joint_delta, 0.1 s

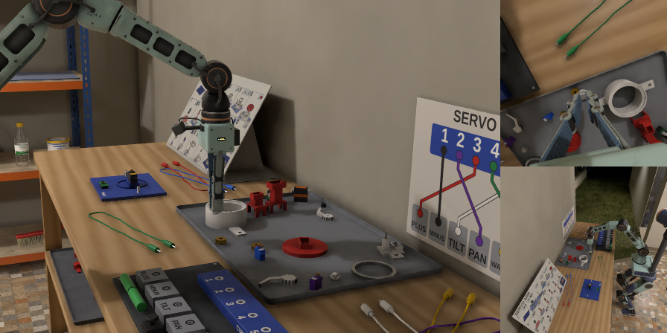R joints -3 39 -16 83 11 60 -10, 589 -84 97, 0 -1 -100, 11 99 -1, 13. Torso joints 288. Base. Camera 95 -1374 540, 39 88 -25, 91 -40 1

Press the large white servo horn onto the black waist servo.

R437473500525496507555487 B500500500
